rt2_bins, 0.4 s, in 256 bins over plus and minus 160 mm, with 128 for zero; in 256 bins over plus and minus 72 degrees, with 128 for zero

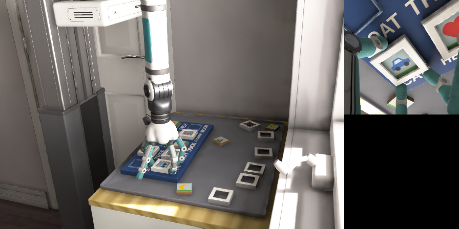R 378 -210 43, 0 -1 -100, 100 -2 0, 69, tips 0 -43 147, 107 -35 134, 25 34 146, -25 34 147, -105 -34 136. Camera 790 -1118 612, -35 86 -37, 93 36 -6

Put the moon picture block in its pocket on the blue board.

0 128 128 130 128 128 128 139 128 128 128 131 126 125 128 128 128 128 128 128 125 127 125
